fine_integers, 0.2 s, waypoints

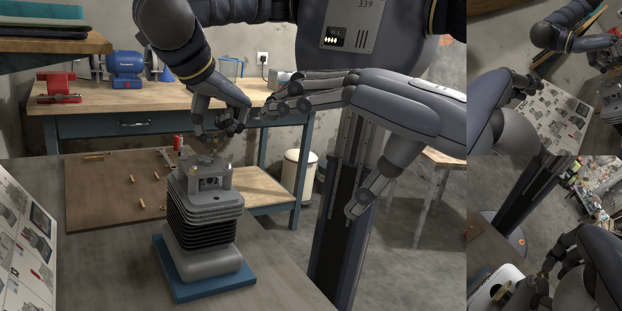R 465 -51 1080, -1 0 -100, -98 19 1, 2, tips 18 34 106, 18 58 108, 6 44 64, -10 41 58, -22 42 52. L 594 197 1166, 3 -65 -76, -4 76 -65, 96, tips 15 12 123, 21 -106 124, 4 -107 125, -13 -107 121, -28 -103 103. Base. Camera 895 335 1286, -72 -58 -36, -65 76 7
46457,-5054,107976,19980,-24119,-91,220,1798,3361,10630,1837,5753,10792,648,4410,6411,-977,4146,5755,-2168,4172,5196,59429,19708,116562,-693,29323,-10744,9600,1529,1243,12293,2128,-10583,12418,438,-10658,12496,-1264,-10690,12148,-2785,-10299,10301,0,0,0

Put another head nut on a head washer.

46627,-5009,106961,20128,-24066,-17,0,1833,3649,10458,1887,5384,10616,645,4412,6403,-998,4083,5806,-2138,4174,5186,59394,19615,116580,-690,29325,-10741,9600,1575,1163,12349,2129,-10597,12427,391,-10605,12541,-1261,-10687,12151,-2807,-10467,10251,0,-1,-4
